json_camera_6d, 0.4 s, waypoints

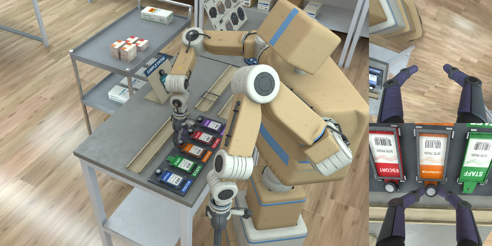R -17 78 1668, 0 75 67, -48 59 -65, 24, tips 0 -19 146, 0 21 146. L 94 329 1104, 0 75 66, -9 66 -75, 53, tips 0 35 146, 0 -35 147. Base. Camera 1204, 0 -75 -66
{"right": {"position": [-0.017, 0.078, 1.668], "rotation": [0.878, 0.316, -0.360, -0.479, 0.586, -0.654], "gripper": 0.024, "thumb": [0.000, -0.019, 0.146], "index": [0.000, 0.021, 0.146]}, "left": {"position": [0.094, 0.329, 1.104], "rotation": [0.996, 0.058, -0.068, -0.089, 0.659, -0.746], "gripper": 0.053, "thumb": [0.000, 0.035, 0.146], "index": [0.000, -0.035, 0.147]}, "base": [0.000, 0.000, 0.000]}

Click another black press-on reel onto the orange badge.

{"right": {"position": [-0.017, 0.083, 1.675], "rotation": [0.878, 0.312, -0.364, -0.479, 0.580, -0.659], "gripper": 0.009, "thumb": [0.000, -0.010, 0.143], "index": [0.000, 0.006, 0.141]}, "left": {"position": [0.094, 0.329, 1.104], "rotation": [0.996, 0.057, -0.068, -0.089, 0.660, -0.746], "gripper": 0.053, "thumb": [0.000, 0.035, 0.146], "index": [0.000, -0.035, 0.147]}, "base": [0.000, 0.000, 0.000]}
